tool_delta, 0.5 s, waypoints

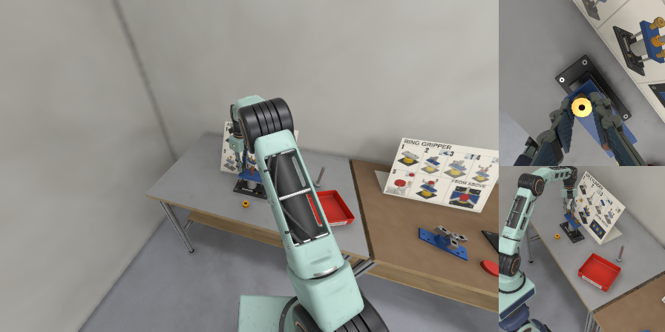R -36 555 619, 1 100 0, 63 0 77, 24. Base. Camera 716, 0 67 75, 100 0 0

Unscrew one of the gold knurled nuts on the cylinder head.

R500500500500500467492 B500500500
